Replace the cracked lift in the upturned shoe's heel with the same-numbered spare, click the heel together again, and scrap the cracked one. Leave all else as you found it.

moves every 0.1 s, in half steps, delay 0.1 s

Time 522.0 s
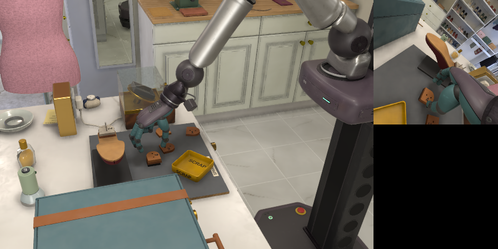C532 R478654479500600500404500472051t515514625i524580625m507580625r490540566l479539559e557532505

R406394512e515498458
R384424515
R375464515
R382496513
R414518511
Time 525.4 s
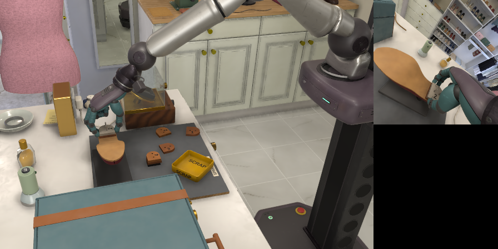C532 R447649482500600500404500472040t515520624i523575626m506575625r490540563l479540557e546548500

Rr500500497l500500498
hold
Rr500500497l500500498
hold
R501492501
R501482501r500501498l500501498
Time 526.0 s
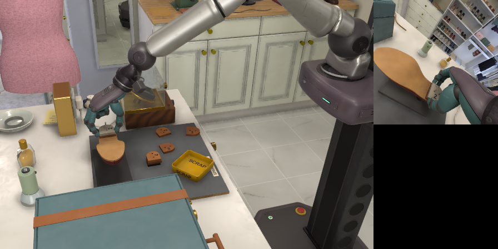C532 R447649482500600500404500472040t515520624i523574625m506574625r490540558l479540553e546548500

R501470501
R503462503
R508460500t500510499m500495499r499501499l500501499
R517460500
R540466495500502503500
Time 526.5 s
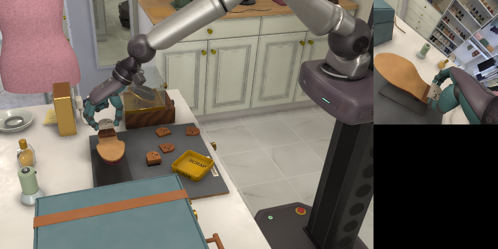C532 R448641482500600500404500472040t515519624i523574625m506574625r490541556l478542551e549544499

R572474491r500502500
R604486483499504504500
R629498481498506507500
R640508481498506507500
R647518480498506507500
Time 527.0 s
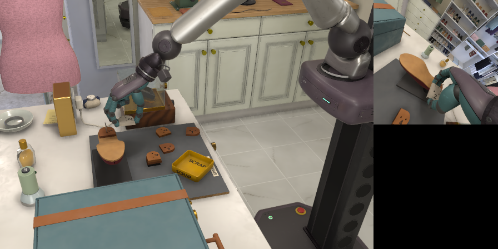C532 R468640479496600499403495475040t515519624i523574625m506574625r490543556l478542551e560529500

R645528480498506507500
R645538480498506507500
R640550481498506507500e514484523
R633562483499506504500
R615576487499506504500
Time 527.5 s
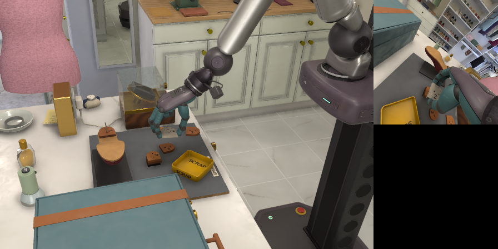C532 R497648474490599498403490479040t515519624i523574625m506574625r490543556l478542551e567523505

R591586487499504504500
R562582493
R535566496499502501500
R517542500
R507522502
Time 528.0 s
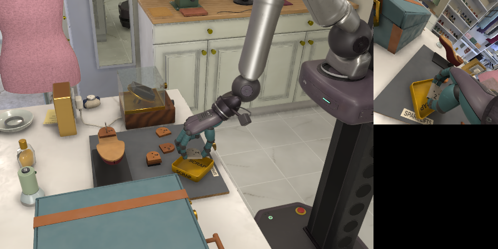C532 R510664472488599498402488482040t515519624i523574625m506574625r490543556l478542551e558532503

hold
hold
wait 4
R500504503502500493500
R501510504502500487500
R501520504503498486500
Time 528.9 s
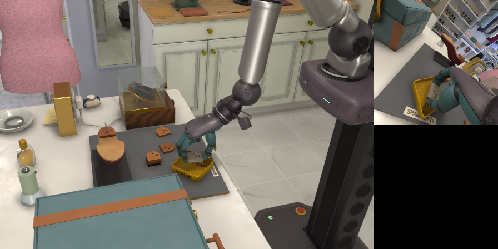C532 R510665472490599498402490482040t515519624i523574625m506574625r490543556l478542551e557532503

R503530503503498489500
R501532501
R501530501
hold
R501508501
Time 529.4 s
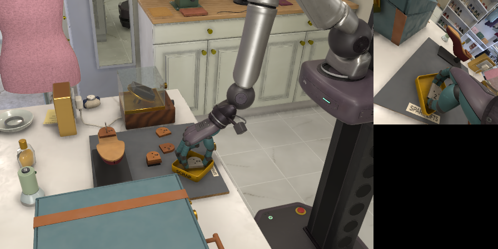C532 R510671473496600500402496481040t515519624i523574625m506574625r490543556l478542551e554536501

hold
hold
Rt501508499i500496500m500496499
Rt500503500i500499500m500499500
Rt500499500i500501500m500501500
Rt500497500i500503500m500503500
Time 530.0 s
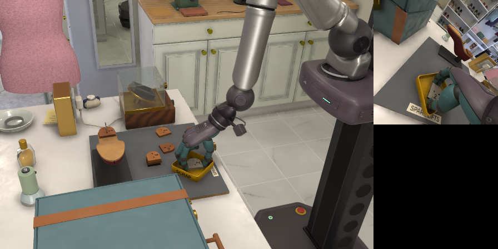C532 R510671472496600499402496481041t514519624i524574625m507575625r490543556l478542551e554536501

R503502503t500495500i500504500m500504500
hold
hold
Rt500496500
Rt500496500
Rt500496500
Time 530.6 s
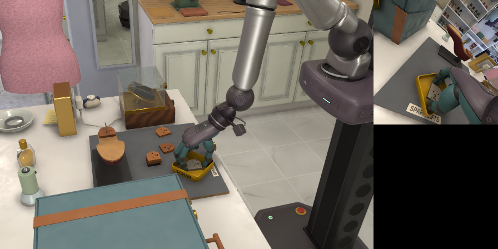C532 R510671473496600499402496481049t515515624i524579625m507579625r490543556l478542551e554536501

Rt500496501
hold
Rt500496501
Rt500496500
R504500501
R504492501
R503480503
R501468504t501500500r500499501l500499501
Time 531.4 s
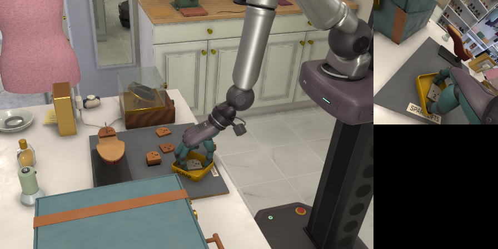C532 R510670473496600500402496481053t514511624i524579625m507579625r490543556l478542551e554535501

R500462506t500502500r500498504l500500503
R491468520500498500500l501498505
R481476538500494497500t500502500r500497504l500499503
R463486569500488497500i500501500r500499505l501498505
R450490592501484499500
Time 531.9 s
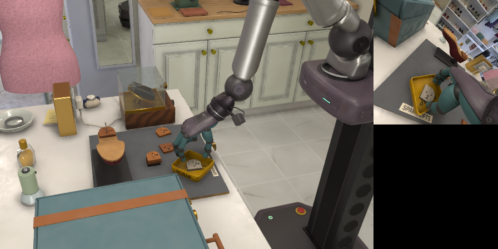C532 R508665478497600500402497478051t515513625i524579625m507579625r490540562l478540556e557531507

R440496611501482499500r500501503l501499503
R437500619501480499500r500500502l500500502
R434504625501480499500r500500502
R434508625501480499500
R439512615501480499500
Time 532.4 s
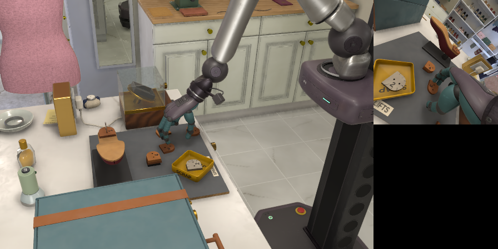C532 R493665504499600501407499463051t515514624i524579625m507579625r490540566l478539560e554535535

R447514601501482499500
R462516573
R478514546500492500500
R490512521
R497506508
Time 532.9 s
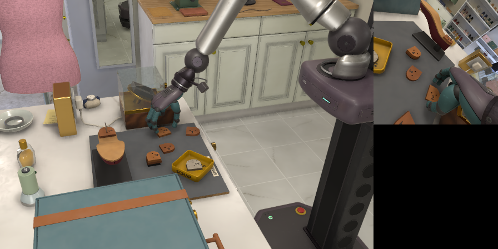C532 R486668517500600501410500456051t515514624i524579625m507579625r490540566l478539560e555544555

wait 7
R501498499
hold
hold
R501508496
R501518496
R501524496
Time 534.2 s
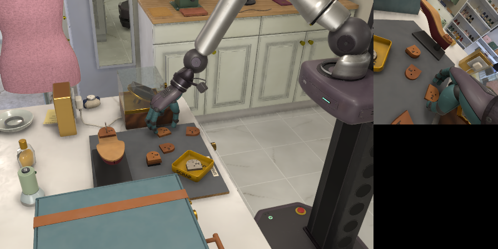C532 R486669517499600501410500456051t515514624i524579625m507579625r490540566l478539560e554545555

R501522499
hold
R503506500
hold
Rt500501500
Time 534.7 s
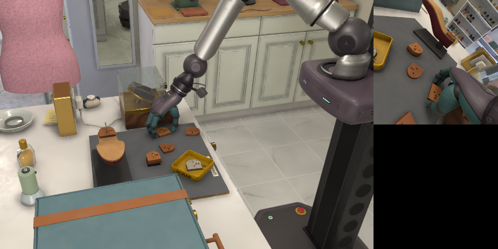C532 R486673516499600501410500456051t515514624i524580625m507579625r490540566l478539560e552548555

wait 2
Rt500505500i500495500m500495500
hold
Rm500495500
Rt500505500i500495500m500495500
Rt500505500i500495500m500495500
Rt500501500i500495500m500495500
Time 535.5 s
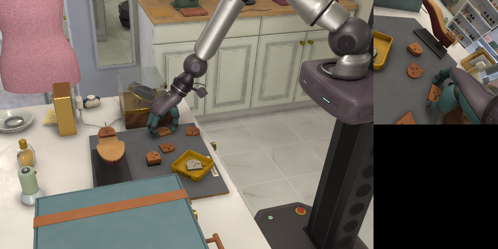C532 R486672516499600501410500456045t515515625i524576626m507572625r490540566l478539560e552547555

Ri500494500m500499500
Ri500494500
Ri500494500
Ri500493500
Ri500492500
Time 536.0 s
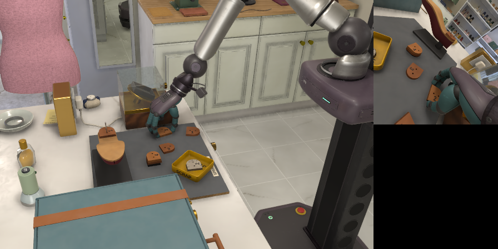C532 R485672516499600501410499456042t515515625i524572626m507571626r490540566l478539560e552548555

Ri499491499
Ri499489499
Rt500503500i499493499m500499500
Rt501507499i499493498m500497499r500500498l500500499
Rr500500497l501500497
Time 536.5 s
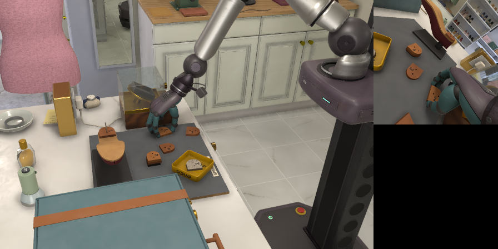C532 R485672516498600501410499456040t515515625i524569627m507571626r490540566l478539560e553548555

Rt501507499i499492498m500497499
Rr500500497
Rr500501498l500501498
Rr500501498
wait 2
R504500501
R504496501
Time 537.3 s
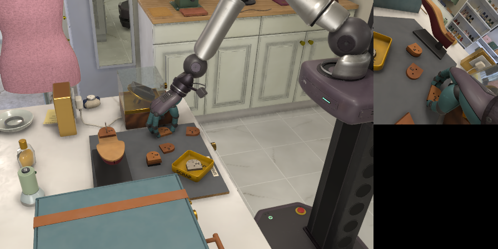C532 R485672516499600501410499456039t515516624i524569626m507570625r490541561l479540556e553548555

R504492501
R503488500
hold
hold
hold
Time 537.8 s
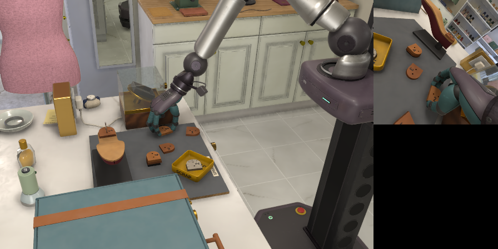C532 R486671516499600501410500456039t515515624i524568626m507569625r490541561l479540556e553546555

hold
R503486500
R501470499
R496442496500502500500
R488418487
R469398471500506500500
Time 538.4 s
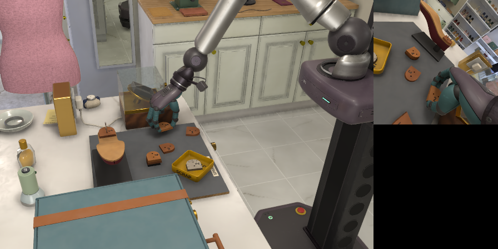C532 R485663516499600501410500457039t515515624i524568626m507569625r490541561l479540556e556541553

R453390457501508501500
R433398439503512500500
R421410429503514500500
R411426419503516500500
R405440413501516501500
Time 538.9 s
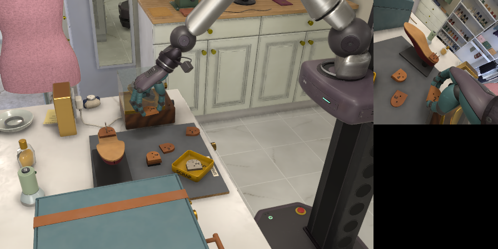C532 R471644504500600503407501464039t515515624i524567626m507569625r490541561l479540556e558531533

R401456409501516501500
R398470409501518501500
R405488413501516501500
R415500424501514501500
R440512444501510501500
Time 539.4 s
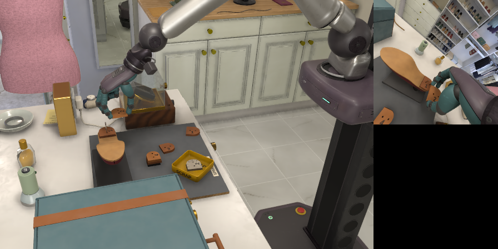C532 R450638485500600503403501475039t515515624i524567626m507569625r490541561l479540556e550539510

R464516465501508501500
R485512484
R496506496
hold
hold
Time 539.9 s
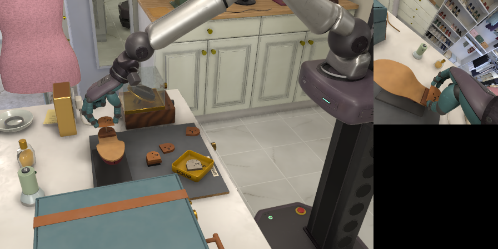C532 R445641480500600504402501479039t515515624i524567626m507569625r490541561l479540556e547544504

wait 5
R501498504t500507500i500495499l500500499
hold
hold
hold
hold
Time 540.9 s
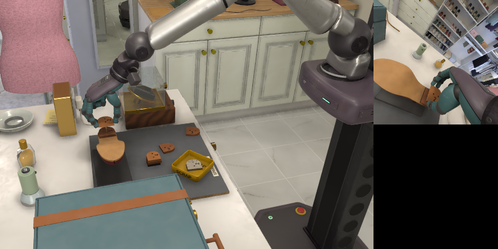C532 R445641481500600504402501479039t514515625i525567626m507569625r490541561l478540555e547544504

R501502501
R501506501501502499500
R501512501
R501516501
R501524501
R501530501
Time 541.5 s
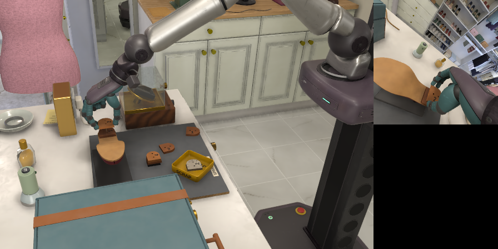C532 R445643481500600505402501480039t514515625i525567626m507569625r490541561l478540555e546546503

R501528501
R501522501
R501514501t502507499i499495499m499499500
hold
hold
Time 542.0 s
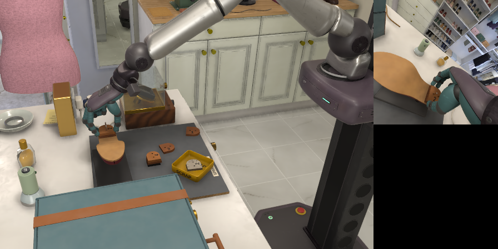C532 R445648481500600505402501480039t515514625i525567626m506570625r490541561l478540555e545549503

hold
Rt500504500i499497500
Rt499500500i500499500m501500500
Rt500498500i500502500m500502500
Rt500496500i500504499m500505500
Rt500492500i500512499m500511500r500500501l500500501
Rt500494500i499514499r500500502l500500502
Rt501500500i499510500l500500503
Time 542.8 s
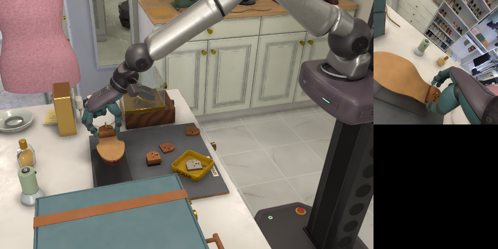C532 R445648481500600505402501480053t515508625i525575626m506577625r490541561l478540555e545549503

Rt500505500i499503500r500500502l500500502
Rr500500502l500500502
hold
Rt500502500r500500502
hold
R503492503r500499501l501499501
R503482503
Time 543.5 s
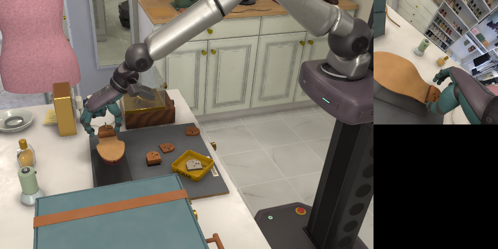C532 R445648481500600505402501480054t515512625i524581626m506581625r490541565l478540559e545548503

R503466503
R503454500
R511448500499498499500
R530448499
R561458500497496500500
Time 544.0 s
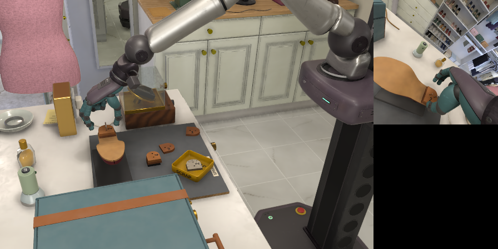C532 R447640481501600504402502479054t515513625i524581626m506581625r490540566l479539559e548543504

R595470495496494501500
R622496494496492501500
R632526492494492500500
R623562492496492499500
R603594495496494499500
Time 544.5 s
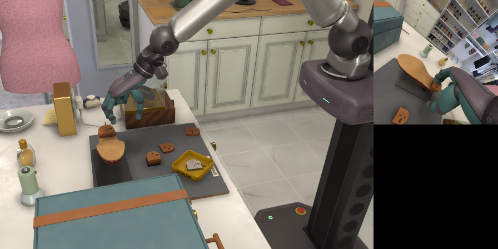C532 R467639479500600502403500475054t515513625i524581626m506581625r490540566l479539559e559529506

R576612496497496500500
R551618498
R530602499
R516576502
R506544503500498500500
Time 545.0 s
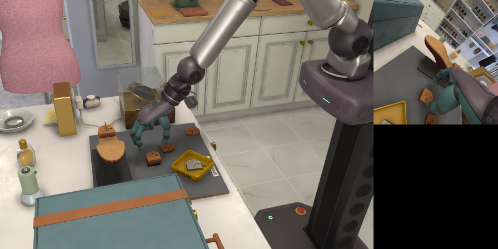C532 R480661478500600500404500473054t515513625i524581626m506581625r490540566l479539559e553537503

R501522501
hold
hold
R501498501
hold
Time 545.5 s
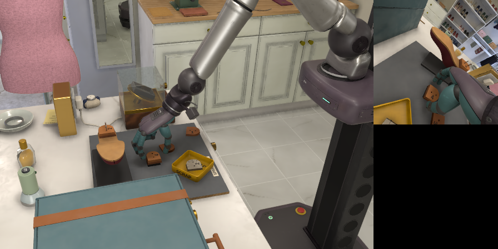C532 R480665478500600500404500472054t515513625i524581626m506581625r490540566l479539559e551539503

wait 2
R503506503
R503514503
R501522504
R500524503
R501522501
R501518501
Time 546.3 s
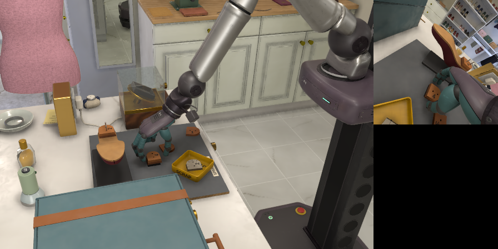C532 R480669479500600500404500472054t515513625i524581626m506581625r490540566l479539559e549542503

R501510501
hold
hold
hold
Rt500505500i500495500m500495500
hold
